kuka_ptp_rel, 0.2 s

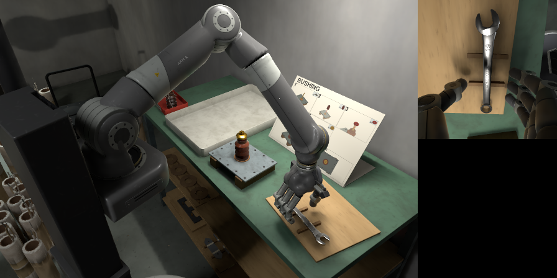R joints 1 64 -43 104 54 49 108, 494 -300 59, 1 0 -100, -92 40 0, 80, tips 0 -53 176, 30 50 178, 0 51 178, -30 50 178. Torso joints 888. Base. Camera -218 -651 885, 56 60 -58, 70 -71 -6

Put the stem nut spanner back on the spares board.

PTP_REL {A1 -1.96, A2 -4.08, A3 -3.01, A4 1.70, A5 -4.53, A6 2.93, A7 1.30}
GRIP(80.6)
